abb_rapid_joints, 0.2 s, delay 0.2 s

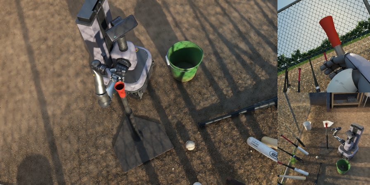R joints 162 87 117 116 -106 -101 97, 223 -350 719, 95 30 -11, 32 -90 31, 50, tips 12 9 105, 18 71 106, 3 72 105, -11 73 102. Torso joints 16. Camera 696 -1018 2029, -23 39 -89, 94 33 -10
MoveAbsJ [161.8,86.8,117.0,116.4,-105.5,-101.4,97.2], vmax, fine, tool0;
g_MoveTo 50.3;
Set_thumb [12.4,8.8,104.7];
Set_index [17.6,71.5,105.7];
Set_middle [3.2,72.0,105.3];
Set_ring [-10.5,73.3,102.2];
Set_torso [16.0];

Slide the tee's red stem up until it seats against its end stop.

MoveAbsJ [162.8,88.9,115.6,107.6,-121.5,-103.5,97.5], vmax, fine, tool0;
g_MoveTo 53.0;
Set_thumb [12.4,6.6,104.6];
Set_index [17.6,72.3,105.7];
Set_middle [3.1,72.4,105.3];
Set_ring [-10.6,73.3,102.2];
